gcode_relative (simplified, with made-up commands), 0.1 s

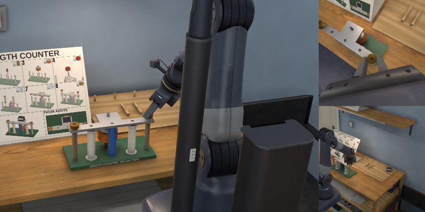R 427 62 1014, 33 37 -87, 74 -67 0, 28. Base. Camera -951 588 1805, 82 -33 -46, -35 -94 6

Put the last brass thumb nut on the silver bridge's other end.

G91 G1 X0.4 Y0.1 Z-0.3 A0.0 B0.0 C0.0 S41.1
